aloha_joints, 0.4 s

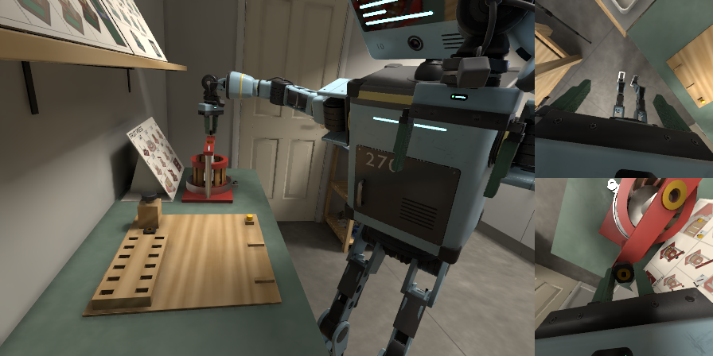R joints 84 108 -72 57 -84 92 -150, 141 -832 243, 0 0 -100, 98 17 0, 33. L joints 115 36 -68 108 107 -114 77, 402 159 384, 0 0 -100, 0 -100 0, 110. Torso joints 481. Base. Camera 852 258 494, -67 -66 -34, -72 69 8
[2.015, 0.623, -1.180, 1.885, 1.871, -1.984, 1.352, 1.00, 1.469, 1.880, -1.248, 0.988, -1.458, 1.600, -2.618, 0.30, 0.481, 0.000, 0.000, 0.000]

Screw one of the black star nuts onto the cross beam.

[2.015, 0.623, -1.181, 1.884, 1.871, -1.985, 1.352, 1.00, 1.462, 1.880, -1.262, 0.986, -1.445, 1.584, -2.520, 0.00, 0.481, 0.000, 0.000, 0.000]
